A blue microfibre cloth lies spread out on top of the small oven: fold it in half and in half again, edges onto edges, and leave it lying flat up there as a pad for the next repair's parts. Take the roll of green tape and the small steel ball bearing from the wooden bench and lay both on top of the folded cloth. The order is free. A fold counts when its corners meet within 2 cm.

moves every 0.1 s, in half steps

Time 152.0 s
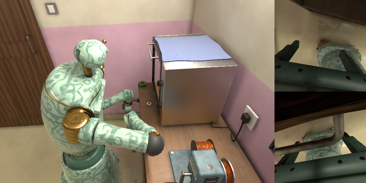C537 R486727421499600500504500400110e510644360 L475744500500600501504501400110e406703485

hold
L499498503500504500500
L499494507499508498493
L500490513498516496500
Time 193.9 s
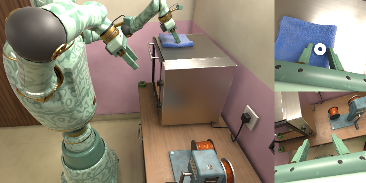C537 R497576400559581502503500400061e455522329 L553586483552586502503500400042e482580523

L473456504500500500508
L454458510
L434468515499500503509
L416482524
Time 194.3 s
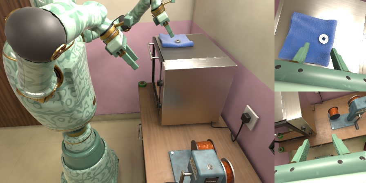C537 R497576400559581502503500400061e455522329 L542578485552586501503500400059e479573530

L403494528500500504510e454478568
L396502528e449478566
L396502528501500506510e445478563
L396502528
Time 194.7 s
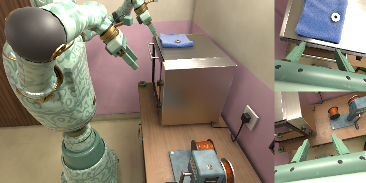C537 R497576400559581502503500400061e455522329 L520578492550586502503500400079e468568544

L399504529498500505509
L406516530499500507500
L420528533
L445550534
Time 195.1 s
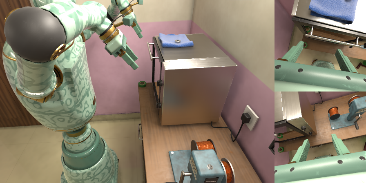C537 R497576400559581502503500400061e455522329 L502582498549587501503500400088e454566556

L468570535500500504500e450550534
L483586539e446562532
L493594541e438558529
L493596541
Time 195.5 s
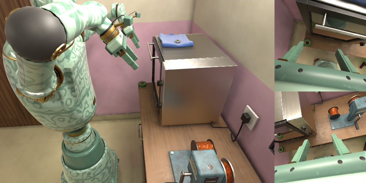C537 R497576400559581502503500400061e455522329 L499601507547588501503500400088e441578563

L493596541501500502500
L494596540
L496596539
L496598539498500501500
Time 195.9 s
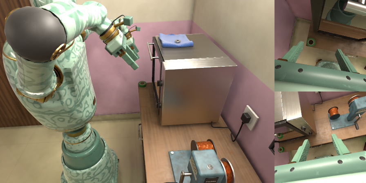C537 R497576400559581502503500400061e455522329 L498622515546589502503500400088e426582568

L495598537
L496598530499500498500
L498600525501500497500
L499602521500500496500
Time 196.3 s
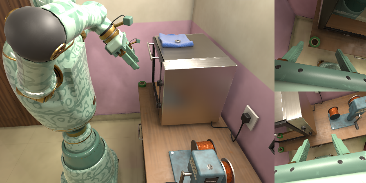C537 R497576400559581502503500400061e455522329 L497644522546589501503500400088e419582569

L499602518500500496500
L499602516500498496500
L500602515499498494500
L500594513499500494500
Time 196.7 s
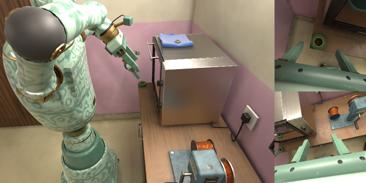C537 R497576400559581502503500400061e455522329 L497667525550587501503500400088e419589568

L499580512500500496500
L499556507
L500532504
L499514503
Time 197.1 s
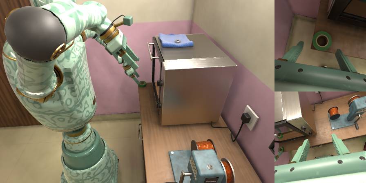C537 R497576400559581502503500400061e455522329 L497677527551586501503500400088e420595567

hold
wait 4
L502500499
hold
hold
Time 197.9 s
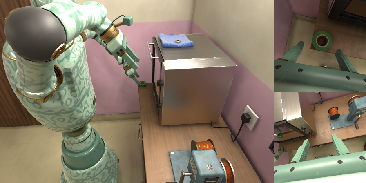C537 R497576400559581501503500400061e455522329 L497677527551586501503500400088e420595566

hold
L505502497501500497500
L512506497
L516512497
L522516496
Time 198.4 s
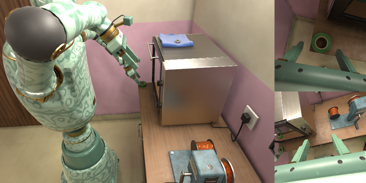C537 R497576400559581501503500400061e455522329 L499679526552586502503500400088e421598565

L522520496
L519522498
L515522500
L513520499
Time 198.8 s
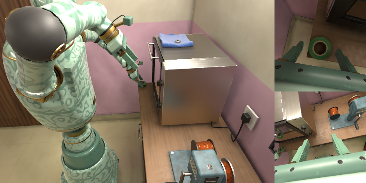C537 R497576400559581502503500400061e455522329 L504684526552586502503500400088e424603563

L509514500
L504508500
hold
hold
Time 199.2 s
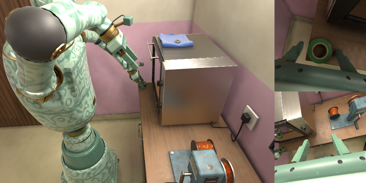C537 R497576400559581502503500400061e455522329 L505686526552586502503500400088e425605562

L500500500500500500460
L500500500
hold
hold
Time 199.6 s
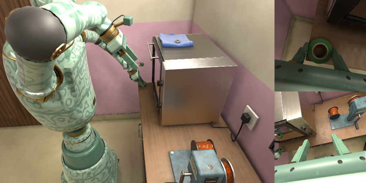C537 R497576400559581502503500400061e455522329 L505686526552586502503500400060e425605562

hold
hold
L500490500
L500478500
L498460501
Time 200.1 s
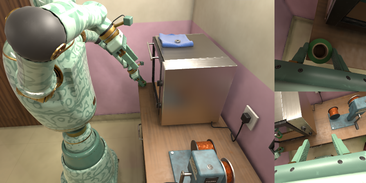C537 R497576400559581501503500400061e455522329 L505683526552586502503500400060e425604563

L498444501
L497428497
L496416495
L490408493
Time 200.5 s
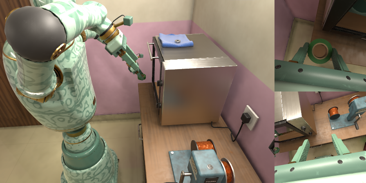C537 R497576400559581501503500400061e455522329 L504667525552585502503500400060e423596566

L488404492
L484402490
L483398488
L484396485
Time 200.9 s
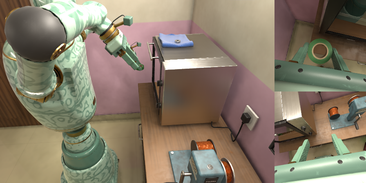C537 R497576400559581501503500400061e455522329 L501645523552585502503500400060e419585568

L486398484
L488398484
L493398481
L498398477
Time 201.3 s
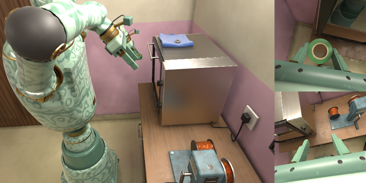C537 R497576400559581501503500400061e455522329 L499623519552585502503501400060e418579569

L499398474498502501500
L501398473e544502495
L502398475
L502396475
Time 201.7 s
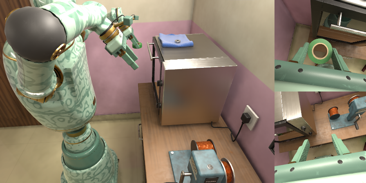C537 R497576400559581501502500400061e455522329 L499601514552586501502500400060e427579568

L503398472
L510404473
L519414474
L537434476
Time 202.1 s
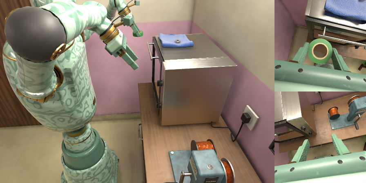C537 R497576400559581501502500400061e455522329 L502582509551586501502500400060e442573563

L561454478
L581474480
L595488480
L601494480e572518447
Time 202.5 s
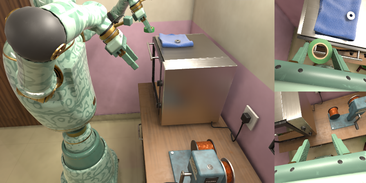C537 R497576400559581501502500400061e455522329 L520577504551586501502500400060e457571554

L603496481e572522440
L600498482e565520437
L595502482e560518435
L584510487e546524443
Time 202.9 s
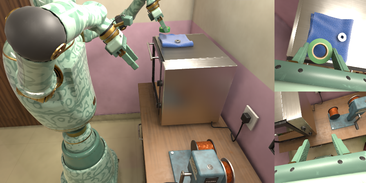C537 R497576400559581501502500400061e455522329 L541577500550586501502500400060e472574541

L573520490e536528450
L557526495e524530462
L542530500e516530473
L528522503
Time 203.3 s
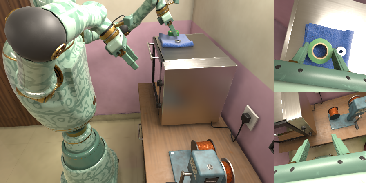C537 R497576400559581501503500400061e455522329 L553583500551586501503500400060e478579532

L516514501
hold
L500502500
hold
hold
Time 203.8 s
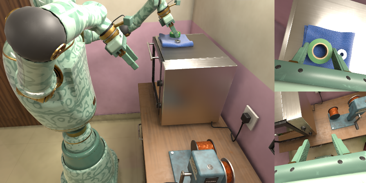C537 R497576400559581502503500400061e455522329 L554584500552586501503500400060e478581530

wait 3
L498498501
hold
hold
L498500501
L498504501
L500508500
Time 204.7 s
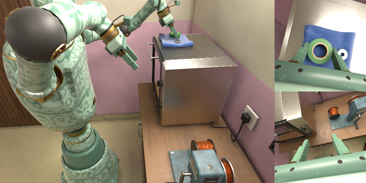C537 R497576400559581502503500400061e455522329 L554585500552586501503500400060e478581531

L500508500
L500508500
L500510500
L500510500
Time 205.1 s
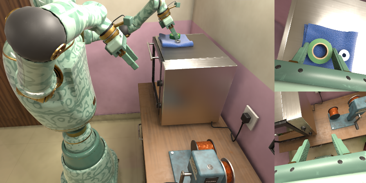C537 R497576400559581502503500400061e455522329 L554587500552586501503500400060e478583531

L498510501
L497510499
L500510500
L500496500
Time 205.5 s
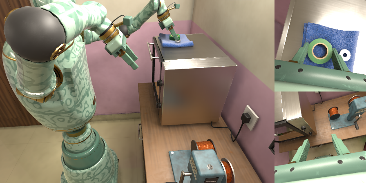C537 R497576400559581502503500400061e455522329 L554588500552585501503500400060e477584531

hold
hold
hold
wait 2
L500502500500500500516
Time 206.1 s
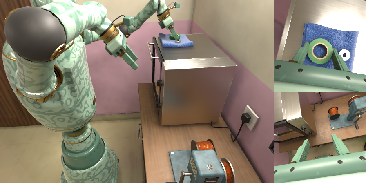C537 R497576400559581502503500400061e455522329 L554588500552586501503500400060e478583531

hold
hold
hold
hold
hold
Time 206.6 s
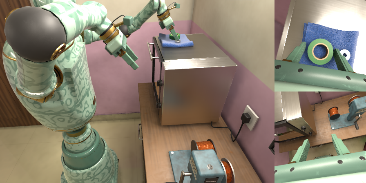C537 R497576400559581502503500400061e455522329 L554588500552586501503500400076e478584531

L498490501
L494480501
L485466500
L475454498
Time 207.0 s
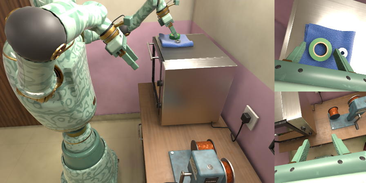C537 R497576400559581501503500400061e455522329 L552583500552586501503500400076e477581532

L455452499
L436458499
L418468499
L404478498
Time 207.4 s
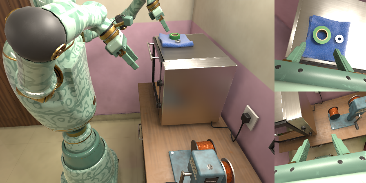C537 R497576400559581502503500400061e455522329 L537574500552585501503500400076e472573539

L398486499e450470554
L398486499e451470547
L408488496e456472538
L421490497
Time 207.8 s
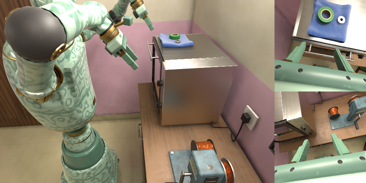C537 R497576400559581502503500400061e455522329 L517571499553585501503500400076e462567550

L442492498
L464496499
L485498500
L496500500
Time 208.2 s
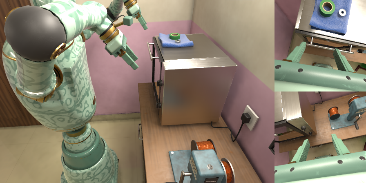C537 R497576400559581502503500400061e455522329 L510571499552585501503500400076e457564553

hold
hold
hold
hold
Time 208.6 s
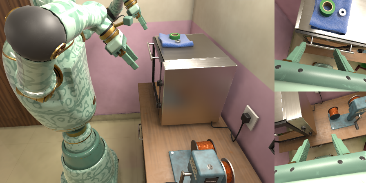C537 R497576400559581502503500400061e455522329 L510571499552586501503500400076e457563553

hold
hold
hold
